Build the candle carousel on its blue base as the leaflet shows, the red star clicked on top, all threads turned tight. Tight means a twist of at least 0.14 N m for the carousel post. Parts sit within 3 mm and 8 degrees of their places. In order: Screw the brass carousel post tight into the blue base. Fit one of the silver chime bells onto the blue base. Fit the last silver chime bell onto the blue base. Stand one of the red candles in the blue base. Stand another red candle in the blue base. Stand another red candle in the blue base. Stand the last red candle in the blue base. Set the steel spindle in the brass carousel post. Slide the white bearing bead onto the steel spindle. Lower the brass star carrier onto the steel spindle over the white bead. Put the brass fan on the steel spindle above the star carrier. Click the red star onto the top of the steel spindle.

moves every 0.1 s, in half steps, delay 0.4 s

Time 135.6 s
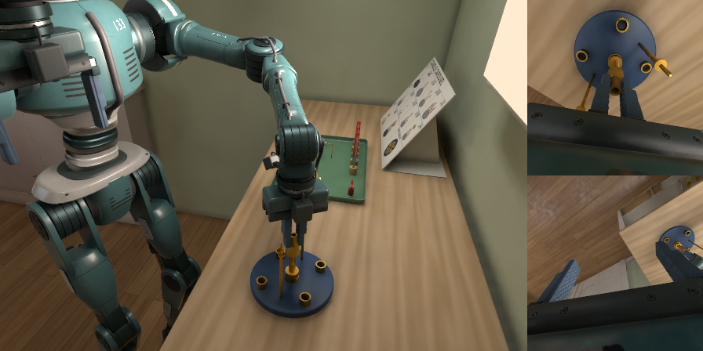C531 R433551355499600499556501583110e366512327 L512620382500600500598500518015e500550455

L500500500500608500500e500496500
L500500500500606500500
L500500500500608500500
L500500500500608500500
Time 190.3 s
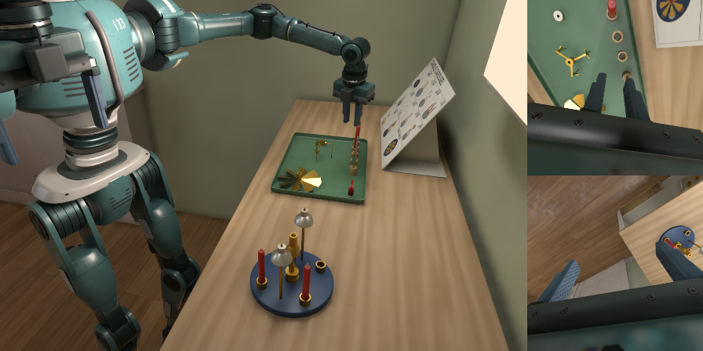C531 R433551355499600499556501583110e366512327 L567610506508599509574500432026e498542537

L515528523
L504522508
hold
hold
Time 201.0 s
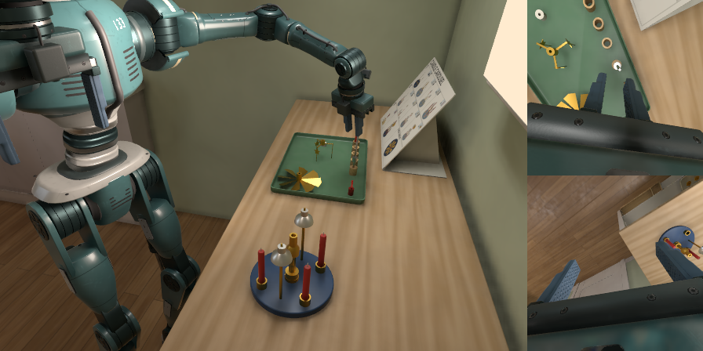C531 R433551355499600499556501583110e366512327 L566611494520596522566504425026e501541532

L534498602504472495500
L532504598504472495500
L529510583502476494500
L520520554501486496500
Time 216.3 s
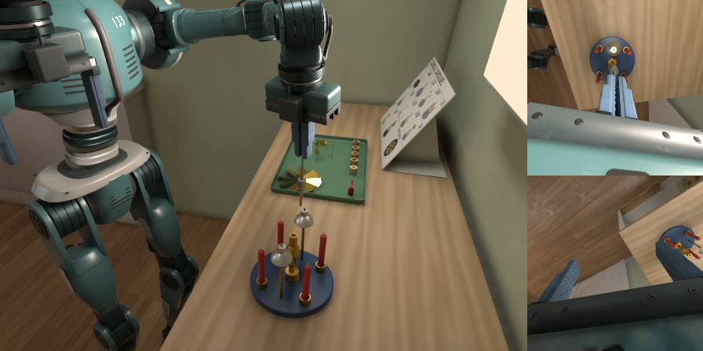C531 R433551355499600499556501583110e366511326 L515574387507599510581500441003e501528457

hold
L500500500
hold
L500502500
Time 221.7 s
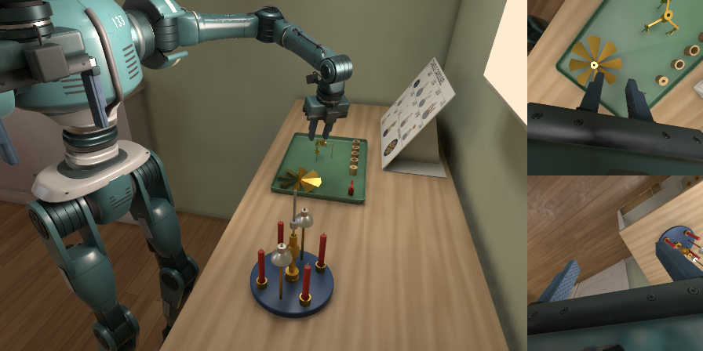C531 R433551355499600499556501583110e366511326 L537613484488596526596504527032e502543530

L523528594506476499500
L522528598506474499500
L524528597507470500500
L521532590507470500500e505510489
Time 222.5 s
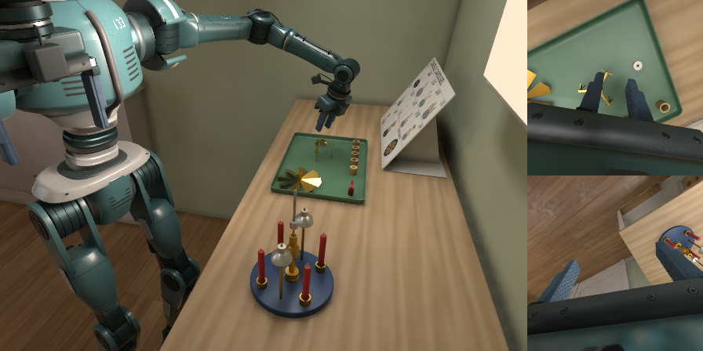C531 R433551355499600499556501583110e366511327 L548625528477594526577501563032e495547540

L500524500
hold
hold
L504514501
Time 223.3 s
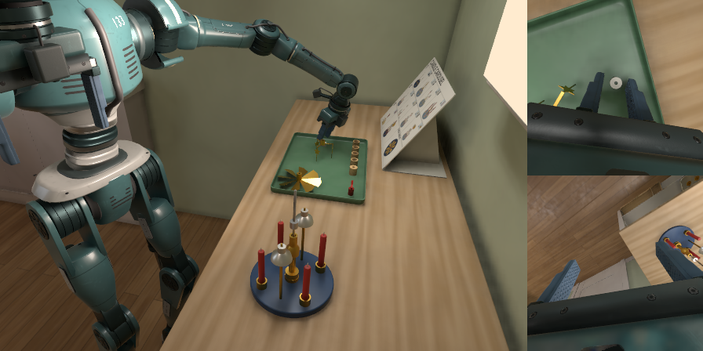C531 R433551355499600499556501583110e366511326 L550640539475593526572500569032e498553534

hold
hold
L500500500501500498468
hold
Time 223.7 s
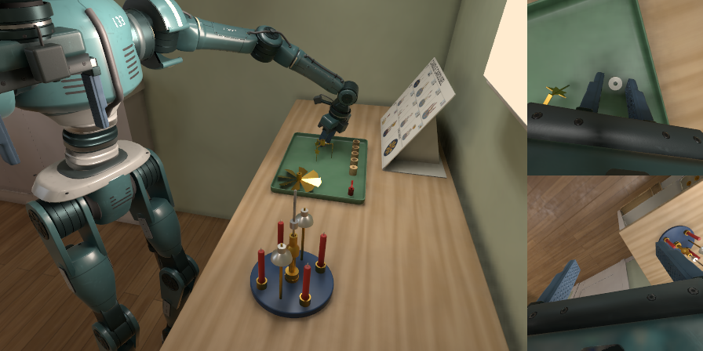C531 R434551355499600499556501583110e366511326 L551646539475593526572500569032e500557530

hold
hold
hold
hold
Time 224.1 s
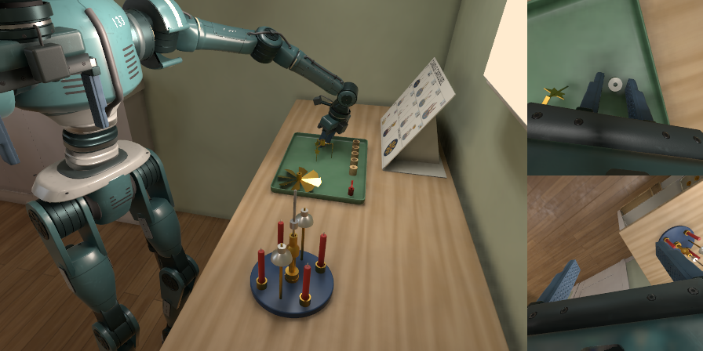C531 R433551355499600499556501583110e366511326 L551646539476593526572500569028e500557530

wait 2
L500472500
L501442498
L497418490499498502500
L493410475
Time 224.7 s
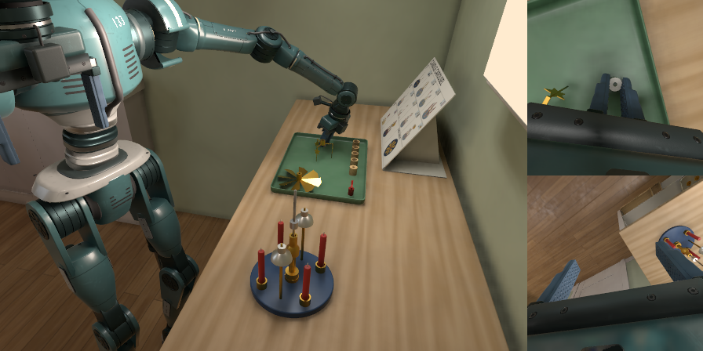C531 R433551355499600499556501583110e366511326 L551646539476593526572499569017e500557530

L485426447502488501500
L477450419502476501500
L475464402499472502500e509484491
L474468400499472502500
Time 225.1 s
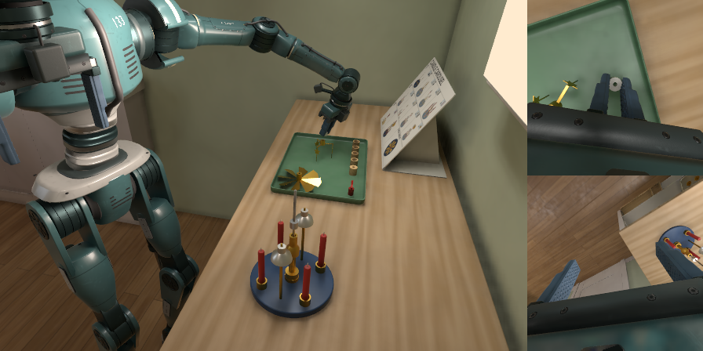C531 R433551355499600499556501583110e366511326 L551632538476594526572500570017e498551535

L474468400500472500500
L474470400500474500500
L474470400499474502500
L474470400497474500500
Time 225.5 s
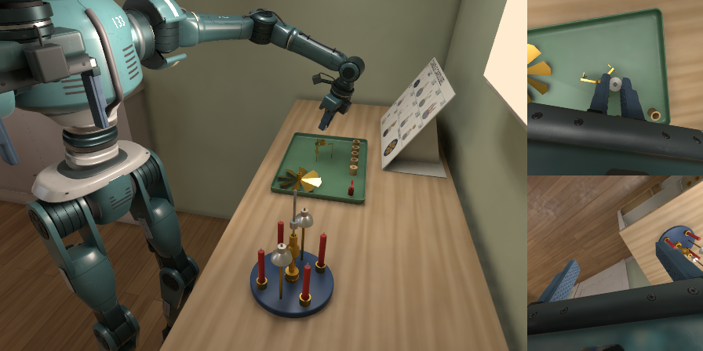C531 R433551355499600499556501583110e366511326 L546621520471593522559499581017e497546538

L475470402497474500500
L474470400500474500500e522490464
L476470398500474500500
L476468398500474500500
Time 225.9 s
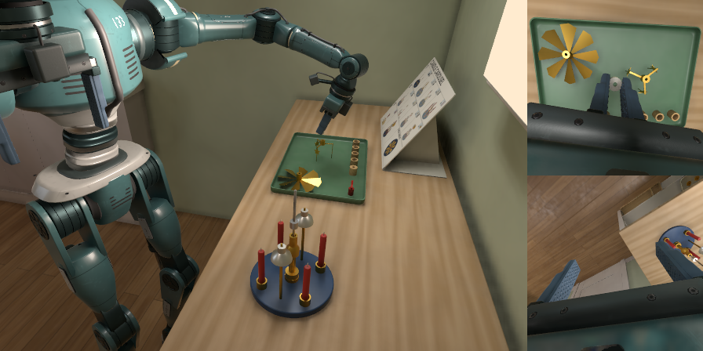C531 R433551355499600499556501583110e366511326 L540614497468593515542500591017e500545534

L474468400499474502500
L476470401497474500500
L477470399498474499500
L476470401500474500500
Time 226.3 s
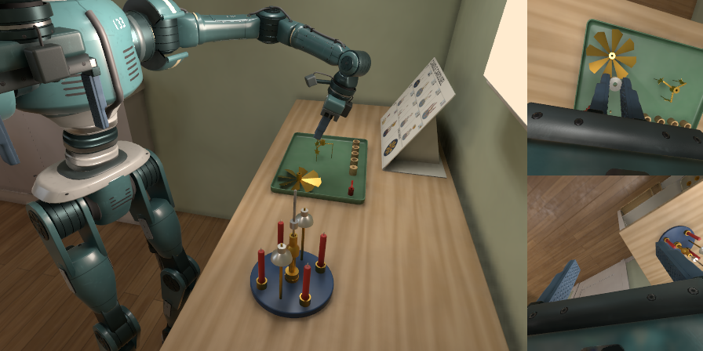C531 R433551355499600499556501583110e366512327 L535607475465593509523500597017e504543527

L474470400500474500500e516484445
L476470401500474500500
L476468401498474499500
L477470399497474500500
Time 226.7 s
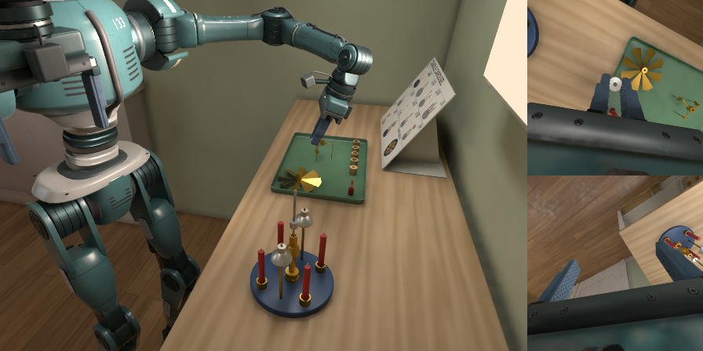C531 R433551355499600499556501583110e366511327 L529600453464593501504500600017e508542516

L476470401500474500500
L476468398500474500500
L476468398498474499500
L476468401498474499500e494478426
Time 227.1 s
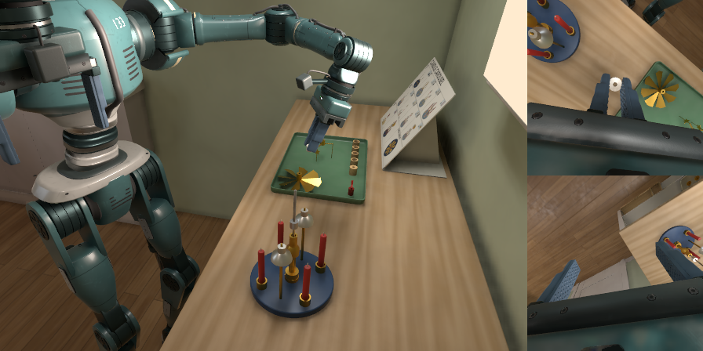C531 R433551355499600499556501583110e366511326 L523593428465593493481500598017e511539500

L478470402498476499500
L478470402498474499500
L478478407500474500500
L482488420500478500500
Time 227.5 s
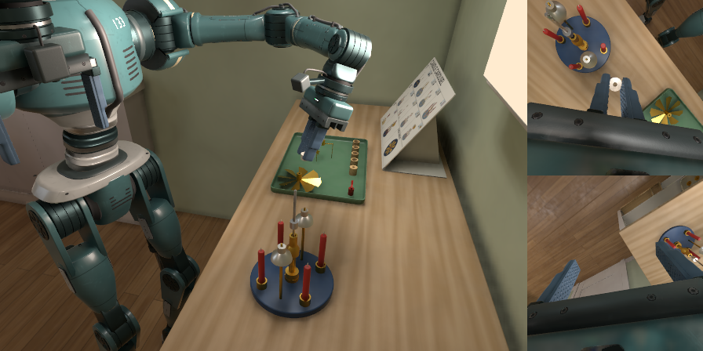C531 R433551355499600499556501583110e366511326 L518587408467593487465500594017e511538488

L489508447498486499500
L494524474
L499520492
hold
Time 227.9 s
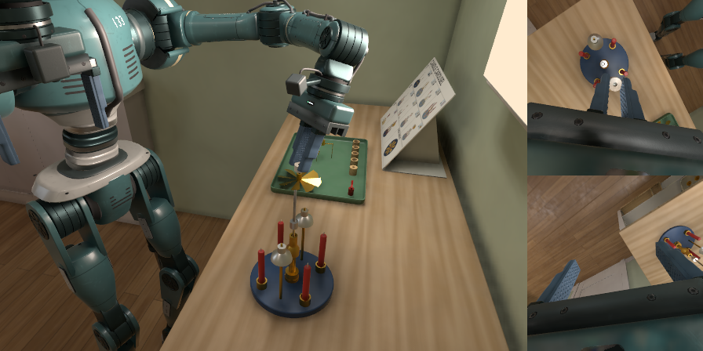C531 R433551355499600499556501583110e366511326 L514581387470593482447500585017e507534471

hold
hold
L499508502500500503500
L497516500502500504500
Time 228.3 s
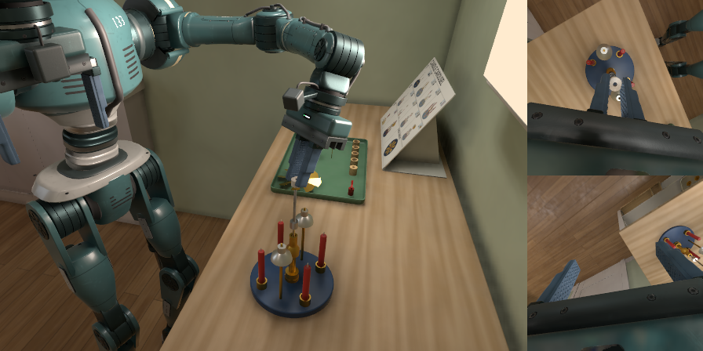C531 R434551355499600499556501583110e366511326 L512584382471593480444501583017e505536464

L497518500
L499520502
L500528500
L500538500e502514501
L500544500e500514500
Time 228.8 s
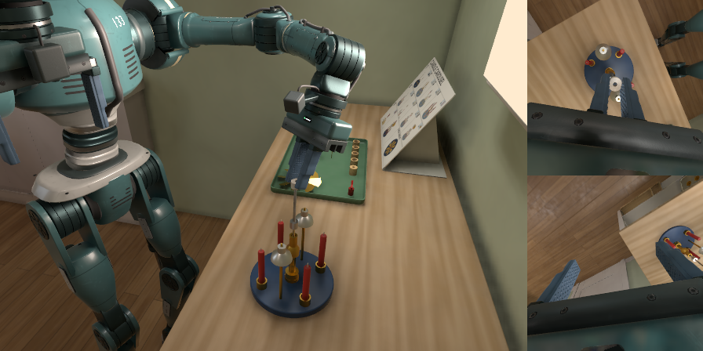C531 R433551355499600499556501583110e366511326 L512586382469593480444499583017e505537464

L500546500
L500546500
L500542500
L500534500
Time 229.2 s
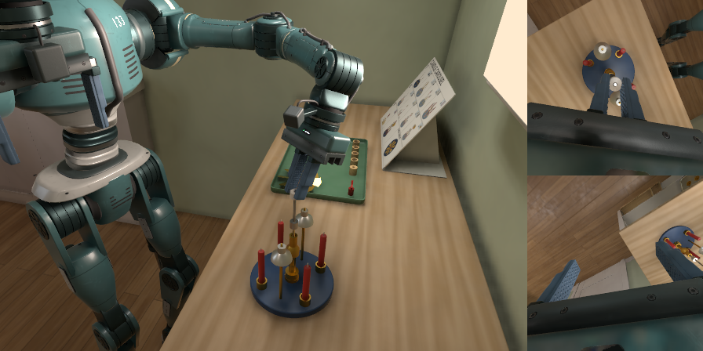C531 R433551355499600499556501583110e366511326 L512592382469593480444499583017e505539464

L500522500
L500512500
hold
hold
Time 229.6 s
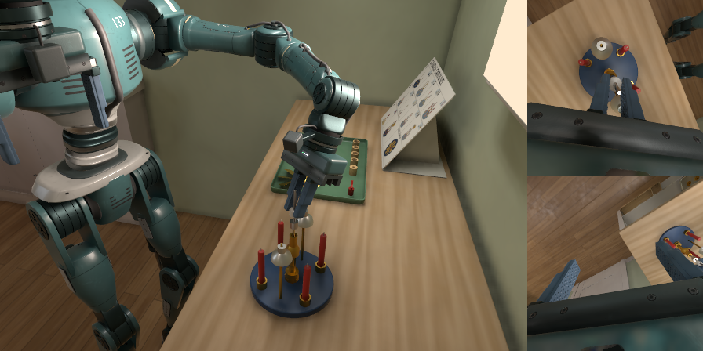C531 R433551355499600499556501583110e366511326 L512602382469593480444499583017e505544464

hold
L500500500
hold
hold
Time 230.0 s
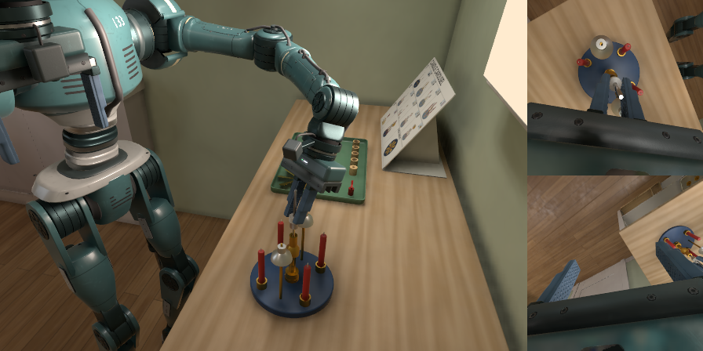C531 R433551355499600499556501583110e366511326 L512605382469593480444499583017e505546464

hold
L500500500500500500512
hold
hold
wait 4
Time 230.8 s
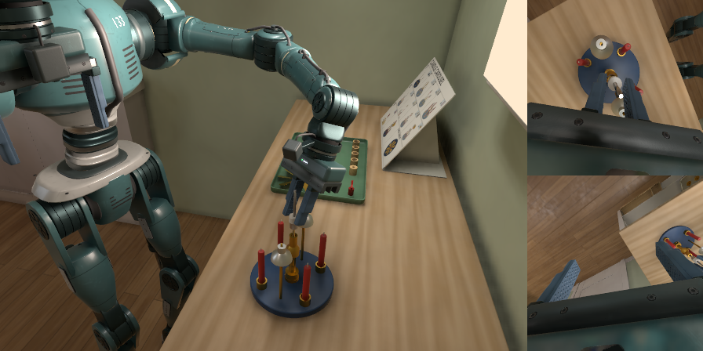C531 R433551355499600499556501583110e366511326 L512605382469593480444499583029e505546464

L500474500
L500442500
L502416504
L502408514
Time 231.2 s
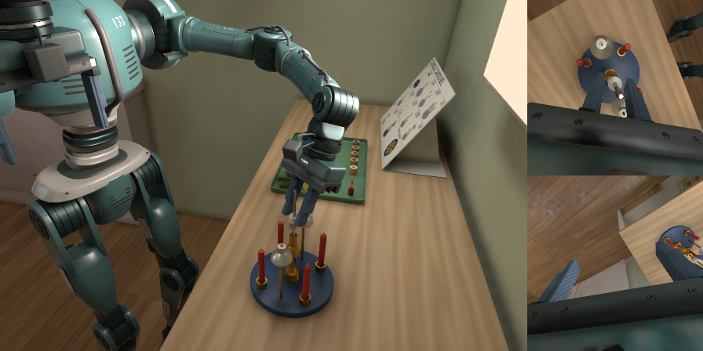C531 R433551355499600499556501583110e366511326 L512605382469593480444499583029e505546464

L511440545499500502500e516466549
L520484581
L527512599498500503500
L527524602
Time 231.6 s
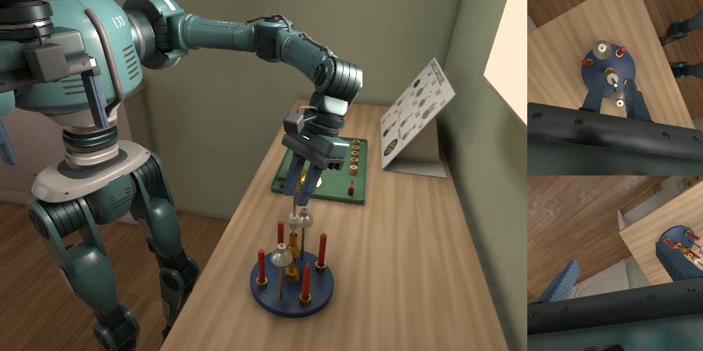C531 R433551355499600499556501583110e366511326 L512588383470593480444499583029e506538466

L526530600500500503500
L524530599500500503500
L526530600498500503500e497512589
L526530603e492508586
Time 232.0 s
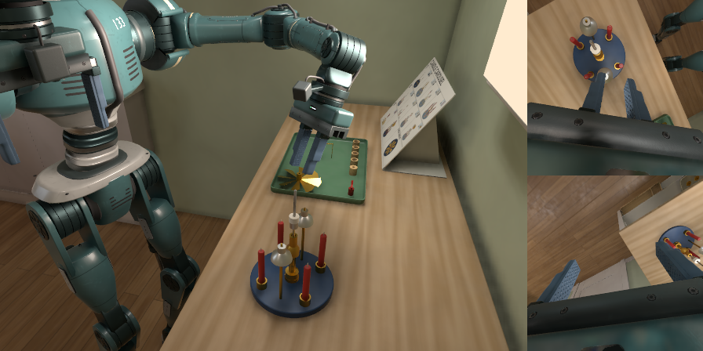C531 R434551355499600499556501583110e366511326 L517588400468592479444500583029e510537481

L526530603500500503500e487510579
L524530602500500503500e483514574
L526528600499500502500e478508573
L526528600499502502500e477506565
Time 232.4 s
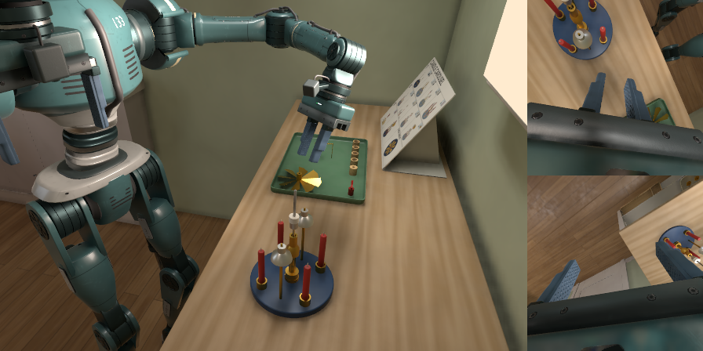C531 R434550355499600499556501583110e366511326 L522594422467592477444500583029e511541501

L526528600498502503500e476504559
L526530600
L526530600500500503500
L526528600500500503500
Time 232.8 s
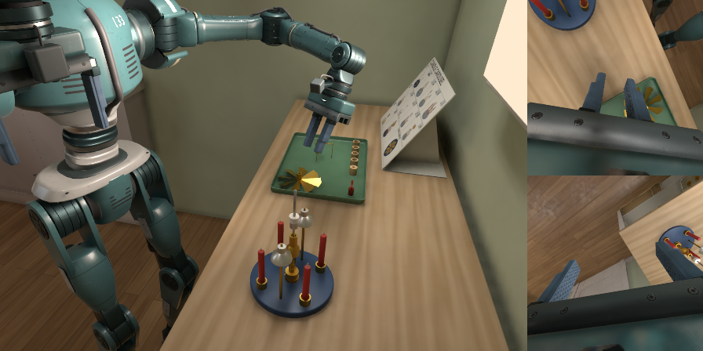C531 R433551355499600499556501583110e366511326 L528601445466591477444500583029e507543519

L526528600499500502500
L525528598499500502500
L526528600
L526528600499500502500
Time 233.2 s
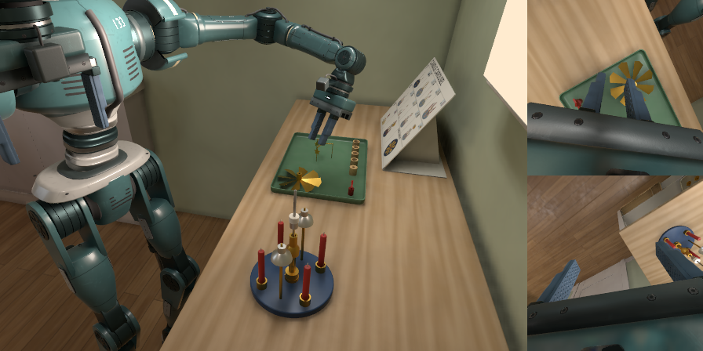C531 R433551355499600499556501583110e366511326 L534607468464590476444500583029e501544531

L526530600
L525530598499500502500
L524532592e506506492
L519532576499500502500
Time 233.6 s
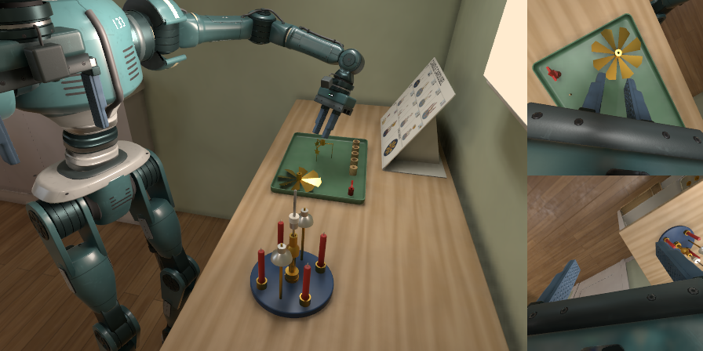C531 R433551355499600499556501583110e366511327 L540613490463589475444500583029e496546539

L513536549
L507536525
L503522510
hold
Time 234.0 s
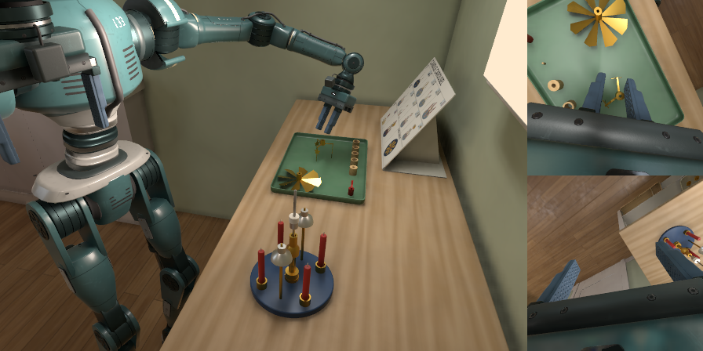C531 R433551355499600499556501583110e366511326 L545621513461588473444501583029e496548538

hold
hold
L500514497
L498528496
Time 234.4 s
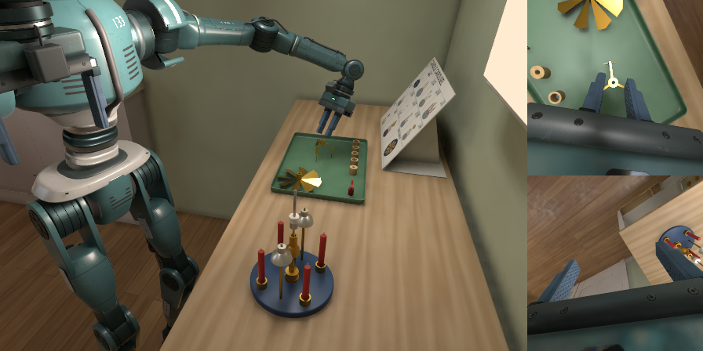C531 R434551355499600499556501583110e366511326 L546626516461588473444501583029e497551536

L498528496503500500500
L498520499
L500510500
hold
hold
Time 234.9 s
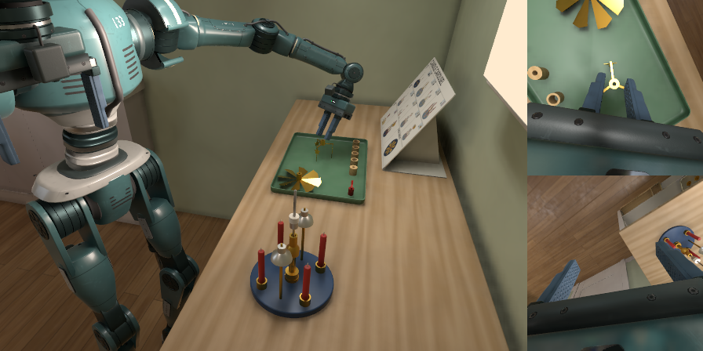C531 R433551355499600499556501583110e366511326 L546629516461588473444501583029e498552535

L500500500500500500472
hold
hold
hold
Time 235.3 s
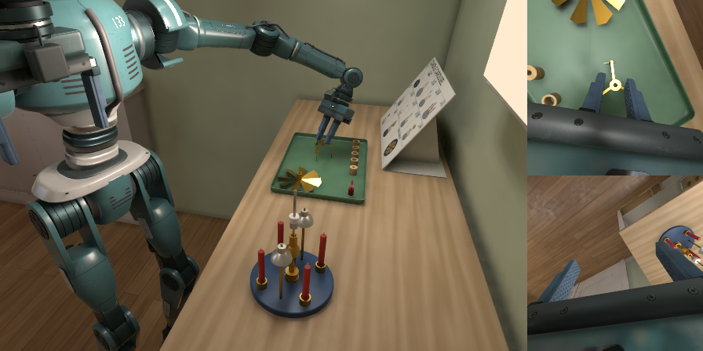C531 R433551355499600499556501583110e366511326 L546632516461588474444500583029e498553534

hold
hold
hold
hold
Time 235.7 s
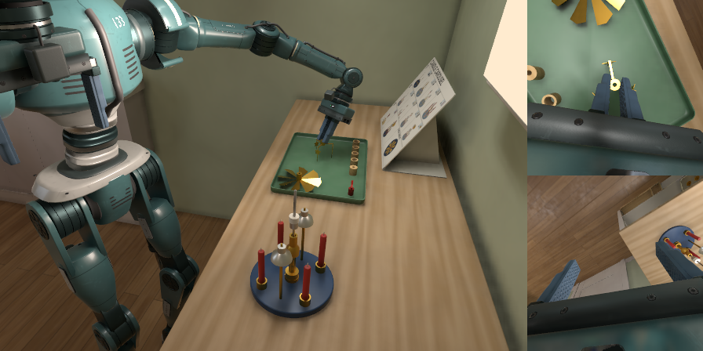C531 R433551355499600499556501583110e366511326 L546632516461588474444500583014e498553534

L497476490
L495452476
L488444449
L479448423499498502500
L476452411499496502500
L477454409498496499500
L478456407498496499500e505484496
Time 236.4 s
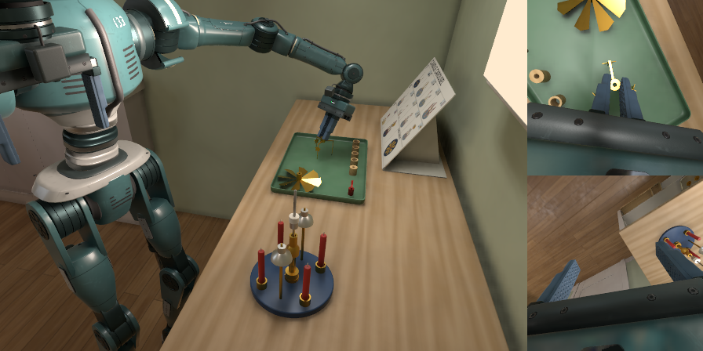C531 R434551355499600499556501583110e366511326 L545626513461589474444500583014e497551537

L478456407499496502500e509486487
L476456408499496502500e512492484
L476456408500496500500e515492479
L477456406500496500500e516494475
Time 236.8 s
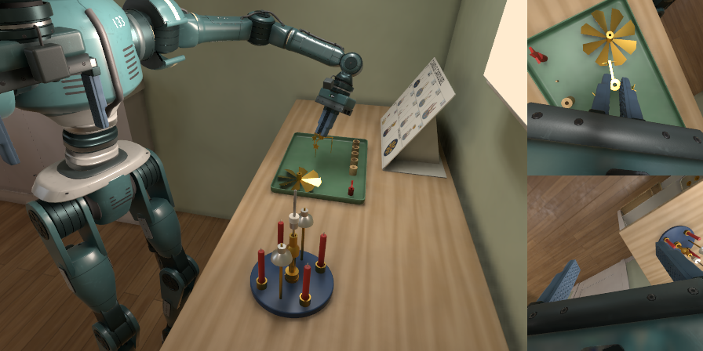C531 R433551355499600499556501583110e366511326 L540615495462589473442500582014e495547540

L478456407500496500500e522490467
L477456406499496502500
L477456406497496500500
L476456408498496499500
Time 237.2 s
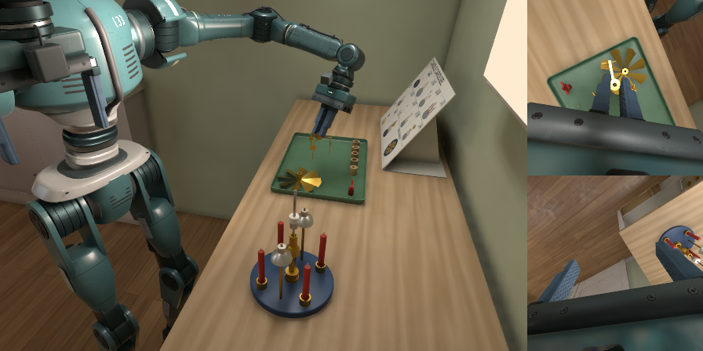C531 R433551355499600499556501583110e366511326 L535606474463589472440500580014e498544536

L477454406500496500500
L477456406500496500500
L477456409
L477456406498496499500e518480434
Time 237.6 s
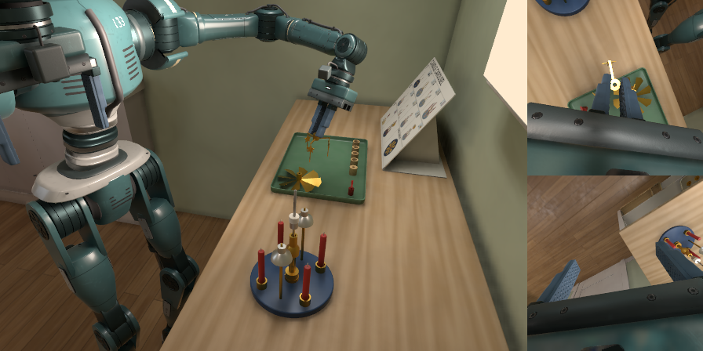C531 R433551355499600499556501583110e366511326 L530596454463588471437500578014e503542528

L477454406e515478432
L477456406500496500500e512478427
L476456408499496502500e507476426
L476456408499496502500
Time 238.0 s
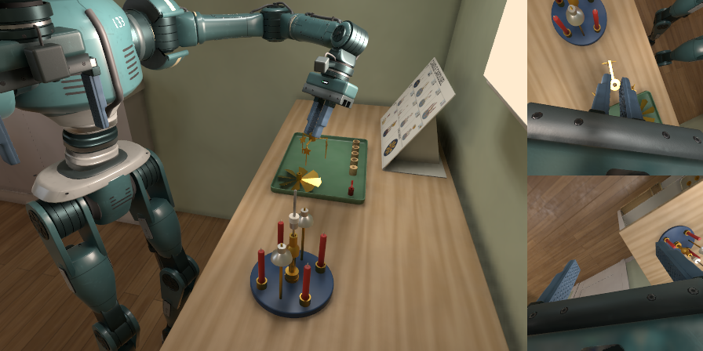C531 R433551355499600499556501583110e366511326 L525586433464589470435500576014e508540515

L477456406500496500500
L477456406498496499500
L476460408498496499500
L478482415498496499500
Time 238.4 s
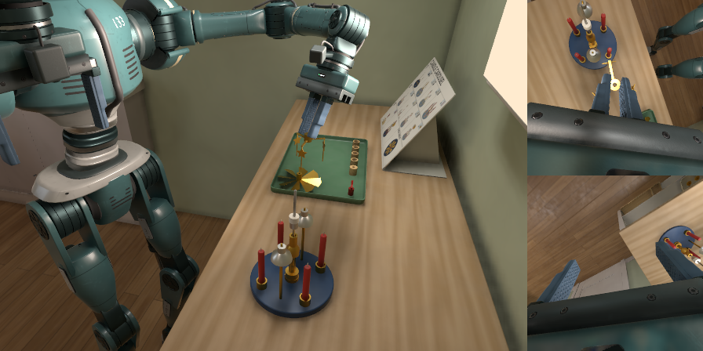C531 R433551355499600499556501583110e366511326 L520576412465588469433500574014e511535499

L483514428
L491550459500498500500e493518465
L498574486e501528496
L500564500
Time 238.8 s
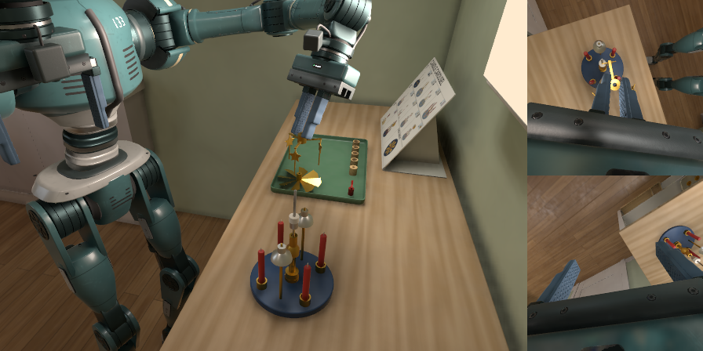C531 R433551355499600499556501583110e366511326 L514566389466588467431500572014e508530475

L500546503
L502524501
hold
hold
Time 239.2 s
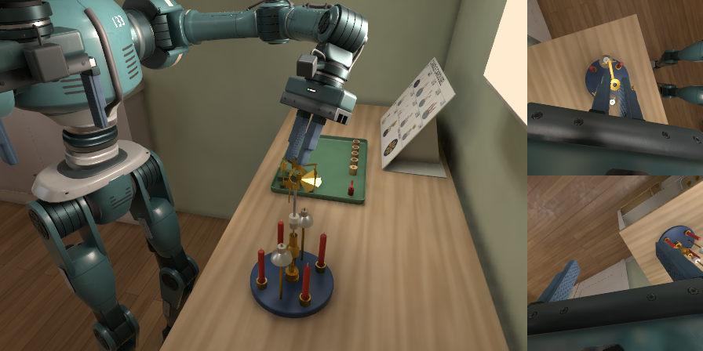C531 R433551355499600499556501583110e366511326 L512576381467588467430500571014e507533471

hold
L499508502500504500500
L499516502502508501500
L500520500502508501500
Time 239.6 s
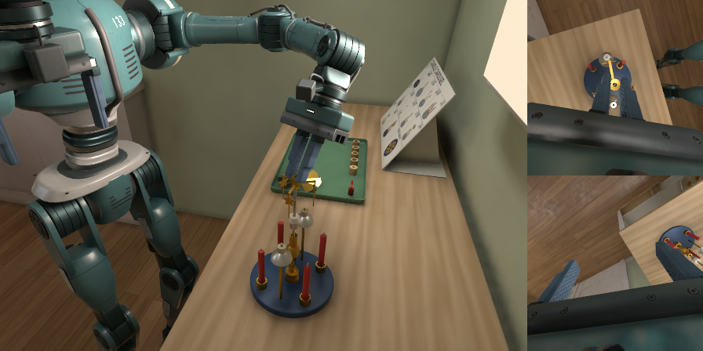C531 R433551355499600499556501583110e366511326 L512582381467588467430500571014e508537471

L501516498
L498512499500500500500
L500510500
L500506500
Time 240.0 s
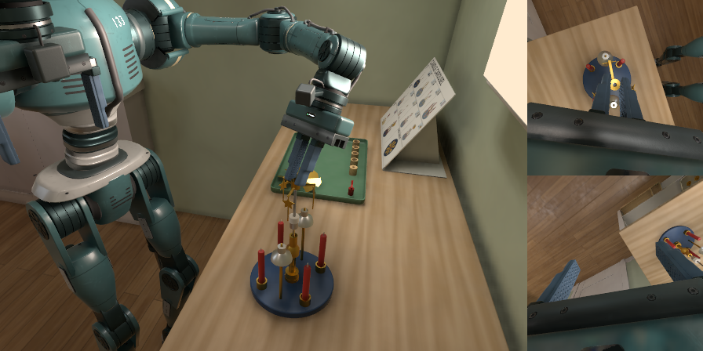C531 R433551355499600499556501583110e366511326 L512585382465588469433499574014e508538471

hold
hold
L500520500
L500540500
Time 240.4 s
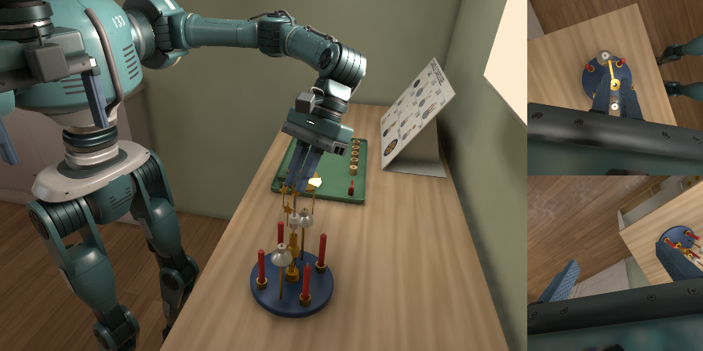C531 R433551355499600499556501583110e366511326 L512587381465588469433499574014e507539470

L500548500
L500546500
L500536500
L500526500
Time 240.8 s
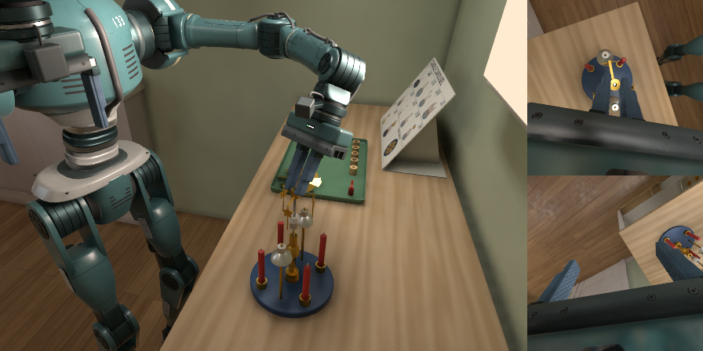C531 R433551355499600499556501583110e366511326 L512590381465588469433499574014e507540470

L500514500
hold
hold
hold
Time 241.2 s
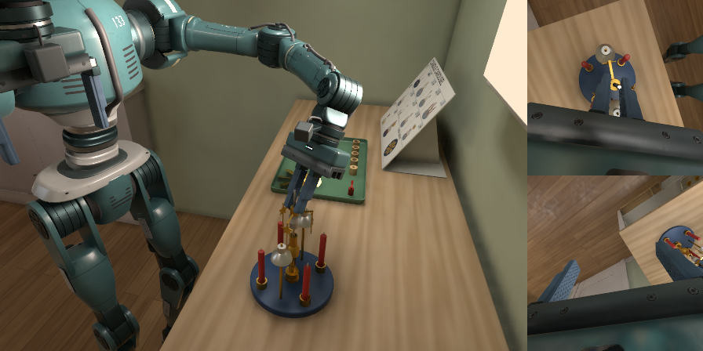C531 R433551355499600499556501583110e366511326 L512599381465588469433499574014e507545470

L500500500500500500500
hold
hold
hold
L500500500500500500511
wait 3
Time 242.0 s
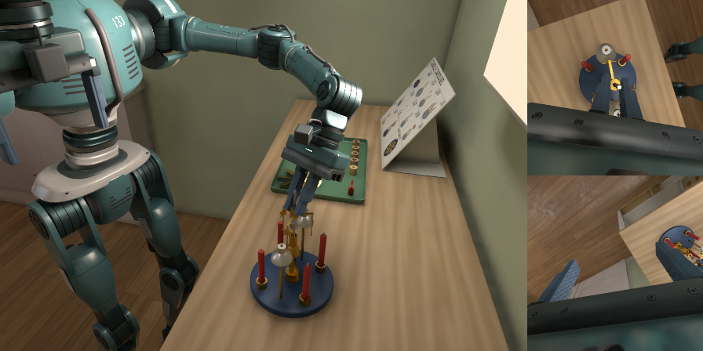C531 R433551355499600499556501583110e366511326 L512600381465588469433500574014e507546470

hold
hold
L500476500
L499448504502500501504
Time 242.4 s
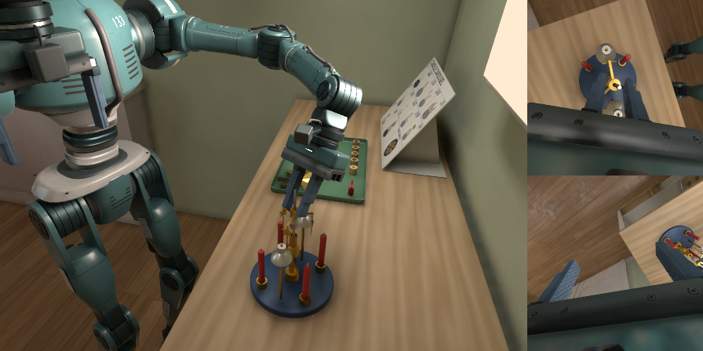C531 R433551355499600499556501583110e366511326 L512600381465588469433500574025e507546470

L501430518500502500500
L506432536500506500500
L508474563500512500500
L510524584500518500500e515508568
L512546595502520501500
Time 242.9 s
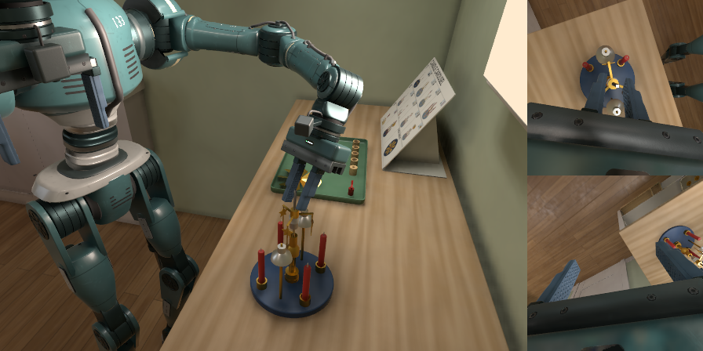C531 R434551355499600499556501583110e366511326 L512594382465588469433499574028e507544470

L512546595502520501500
L510546594500520500500
L510546594500518500500
L512546595500518500500
